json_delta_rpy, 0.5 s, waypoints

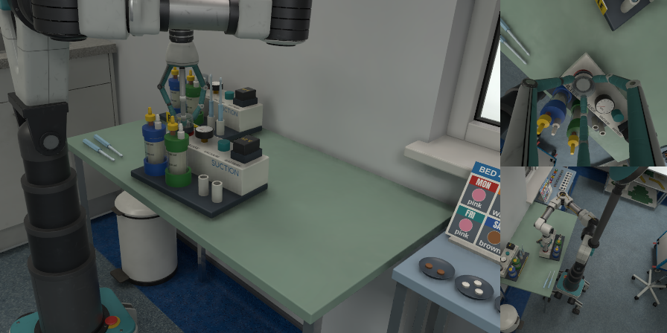R 358 -15 938, 0 0 -100, 50 -87 0, 43, tips 0 -27 199, 23 14 199, -25 15 199. Base. Camera -241 -1096 1394, 55 72 -44, 80 -59 3

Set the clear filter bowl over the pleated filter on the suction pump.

{"arm": {"position": {"x": -0.5, "y": -0.2, "z": -3.6}, "rotation": {"roll": 0.0, "pitch": 0.0, "yaw": -20.6}, "grip": 0.17, "thumb": {"thumb_x": 0.0, "thumb_y": 15.4, "thumb_z": -4.0}, "index": {"index_x": -19.5, "index_y": -11.9, "index_z": -7.0}, "middle": {"middle_x": 19.9, "middle_y": -12.7, "middle_z": -5.7}}, "base": {"forward": 0.0, "left": 0.7, "turn_left": 0.0}}
